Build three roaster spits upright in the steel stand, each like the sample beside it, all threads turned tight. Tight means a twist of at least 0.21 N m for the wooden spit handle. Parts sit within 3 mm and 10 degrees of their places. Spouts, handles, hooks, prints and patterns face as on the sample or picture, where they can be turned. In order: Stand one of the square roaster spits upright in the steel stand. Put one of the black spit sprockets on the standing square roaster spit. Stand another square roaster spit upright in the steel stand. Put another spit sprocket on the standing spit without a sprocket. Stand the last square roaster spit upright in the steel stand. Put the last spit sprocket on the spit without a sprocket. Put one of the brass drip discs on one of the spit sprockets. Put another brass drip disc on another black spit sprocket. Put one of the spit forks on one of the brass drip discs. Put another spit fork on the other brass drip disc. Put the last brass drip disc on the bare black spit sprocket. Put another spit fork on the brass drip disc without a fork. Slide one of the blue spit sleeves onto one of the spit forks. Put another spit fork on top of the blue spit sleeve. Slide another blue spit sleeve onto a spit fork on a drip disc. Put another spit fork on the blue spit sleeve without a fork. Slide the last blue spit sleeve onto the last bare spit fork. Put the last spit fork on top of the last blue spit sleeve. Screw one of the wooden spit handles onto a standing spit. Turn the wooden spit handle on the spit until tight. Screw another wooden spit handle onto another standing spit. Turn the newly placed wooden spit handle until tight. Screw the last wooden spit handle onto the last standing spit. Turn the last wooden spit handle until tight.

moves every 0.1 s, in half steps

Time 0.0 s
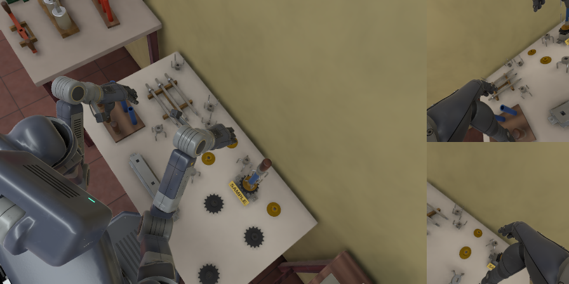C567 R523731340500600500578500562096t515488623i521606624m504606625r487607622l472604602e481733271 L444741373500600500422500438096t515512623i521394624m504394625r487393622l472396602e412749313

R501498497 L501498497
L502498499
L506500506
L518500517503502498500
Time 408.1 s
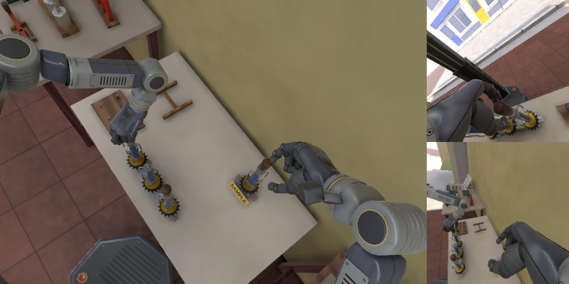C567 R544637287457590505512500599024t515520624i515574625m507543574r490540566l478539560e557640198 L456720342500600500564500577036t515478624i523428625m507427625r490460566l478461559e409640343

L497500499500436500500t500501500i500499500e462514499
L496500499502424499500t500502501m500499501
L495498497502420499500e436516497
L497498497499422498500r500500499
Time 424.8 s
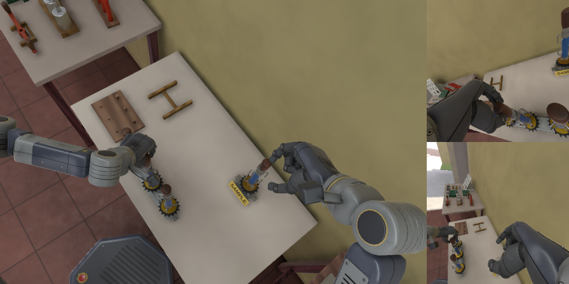C567 R544637287457590505512500599023t515520624i515574625m507543574r490540566l478539560e557640198 L472718320500600500460500408022t515473624i524436626m506436625r490458556l478458551e386679318

L497512499
hold
hold
L497502499500524500500e481478521
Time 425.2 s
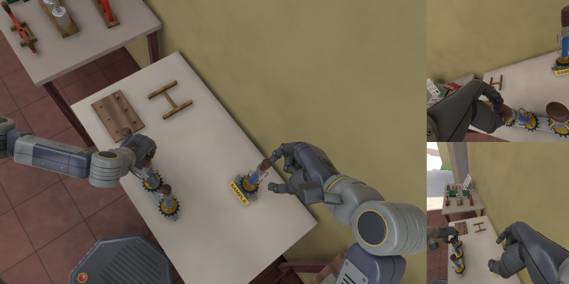C567 R544637287457590505512500599023t515520624i515574625m507543574r490540566l478539560e557640198 L472719320500600500458500409022t515473624i524436626m506436625r490458556l478458551e386679317

L498502501500550500500
L496500501501574502500
L496502499500592500500e441398558
L495502497498602501500
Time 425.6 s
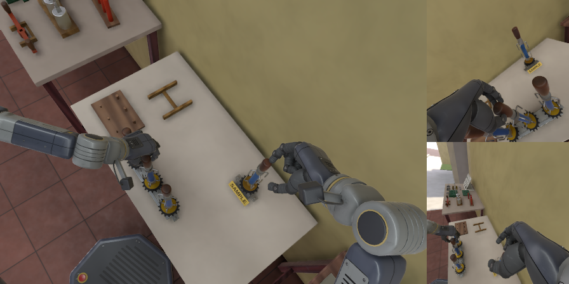C567 R543637287457590505512500599023t515520624i515574625m507543574r490540566l478539560e557640198 L472719320500600500414500449022t515473624i524436626m506436625r490458556l478458551e375664327

L495502497498598501500
L498502501499570498500
L499500503499542498500e526414536
L497502499500530500500
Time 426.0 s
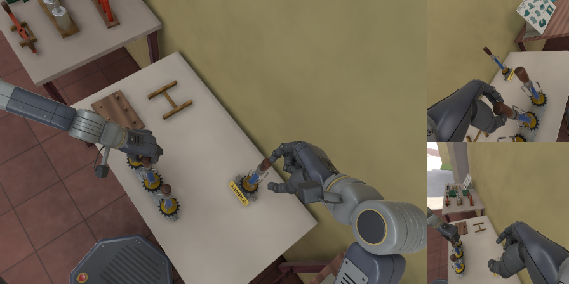C567 R544637288457590505512500599024t515520624i515574625m507543574r490540566l478539560e557640198 L472719320500600500400500494022t516473624i524436626m506436625r490458556l478458551e375639339

L497502499500528500500t500483495i498512496r500499499
L497502499500528500500
Re501498502 L496504495498530501500e581400523
L496504495498530501500e638356511
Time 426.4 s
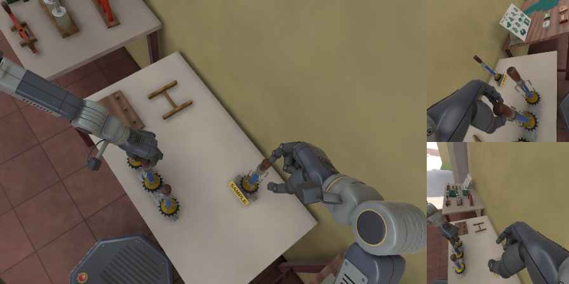C567 R543637287458590505512500599023t515520624i515574625m507543574r490540566l478539560e557640198 L471719319500600498401500516022t514474624i523437626m506436625r490457556l478458551e386622344

L502500508504520499500e637376495
L508498512506512498500e582438489
L501500496500514500500e537478492
L494500494498516501500e520490496
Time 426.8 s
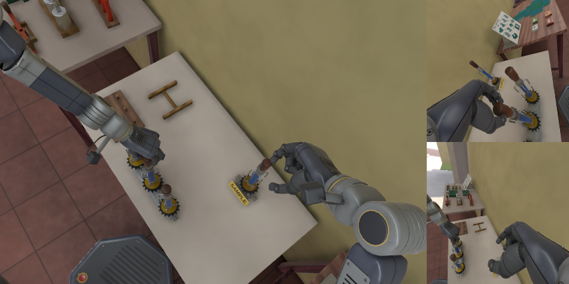C567 R544637287457590505512500599024t515520624i515574625m507543574r490540566l478539560e557640198 L473719321501600501404500528022t514474624i523437626m506436625r490457556l478458551e405605343

L491500497498514501500e510498499
L494500500500512500500e506502500
L497500499500512500500e506500500
L499500498500514500500
